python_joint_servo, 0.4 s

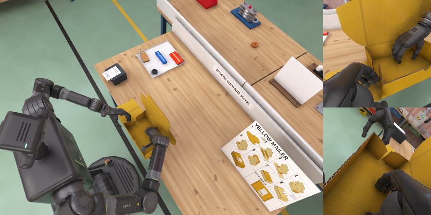R joints 39 18 -56 80 68 -64 -48, 427 3 817, 1 0 -100, 3 100 0, 57, tips 17 8 124, 21 81 124, 4 79 124, -13 82 122, -27 84 109. L joints -1 59 -40 121 27 -30 68, 327 167 845, -2 -56 -83, -100 3 0, 46, tips 15 -16 125, 20 -78 126, 4 -77 125, -12 -78 122, -27 -80 109. Torso joints 376. Base. Camera 243 -389 2060, 26 39 -89, 85 -53 1
right.servo_j([0.682, 0.323, -0.970, 1.397, 1.182, -1.124, -0.844])
right.gripper.move(0.057)
right.move_thumb(0.017, 0.008, 0.124)
right.move_index(0.021, 0.081, 0.124)
right.move_middle(0.004, 0.079, 0.124)
right.move_ring(-0.013, 0.082, 0.122)
right.move_little(-0.027, 0.084, 0.109)
left.servo_j([-0.013, 1.034, -0.698, 2.115, 0.471, -0.529, 1.184])
left.gripper.move(0.046)
left.move_thumb(0.015, -0.016, 0.125)
left.move_index(0.020, -0.078, 0.126)
left.move_middle(0.004, -0.077, 0.125)
left.move_ring(-0.012, -0.078, 0.122)
left.move_little(-0.027, -0.080, 0.109)
torso.move(0.376)
base.move(0.000, 0.000, 0.000)

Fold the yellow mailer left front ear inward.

right.servo_j([0.662, 0.321, -0.976, 1.367, 1.186, -1.103, -0.881])
right.gripper.move(0.042)
right.move_thumb(0.015, 0.016, 0.124)
right.move_index(0.021, 0.079, 0.125)
right.move_middle(0.004, 0.079, 0.125)
right.move_little(-0.027, 0.085, 0.109)
left.servo_j([-0.002, 0.888, -0.735, 2.158, 0.335, -0.671, 1.222])
left.gripper.move(0.047)
left.move_thumb(0.015, -0.017, 0.125)
left.move_index(0.021, -0.079, 0.125)
left.move_middle(0.004, -0.078, 0.125)
